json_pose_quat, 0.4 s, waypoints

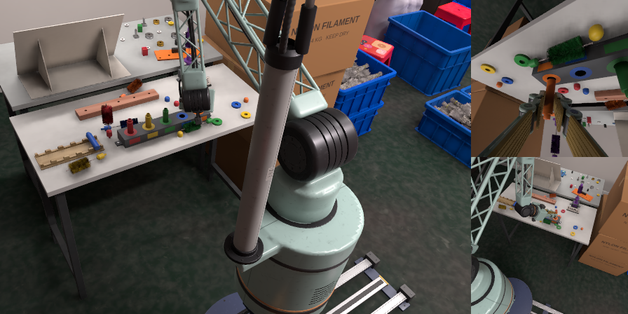R 745 -153 867, 66 -47 -59, 58 82 0, 20. Base. Camera -435 635 1858, 56 -49 -67, -57 -81 11
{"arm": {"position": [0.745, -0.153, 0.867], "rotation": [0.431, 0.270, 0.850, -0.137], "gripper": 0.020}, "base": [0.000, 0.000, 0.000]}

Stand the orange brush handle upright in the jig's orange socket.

{"arm": {"position": [0.745, -0.153, 0.834], "rotation": [0.435, 0.269, 0.848, -0.139], "gripper": 0.015}}
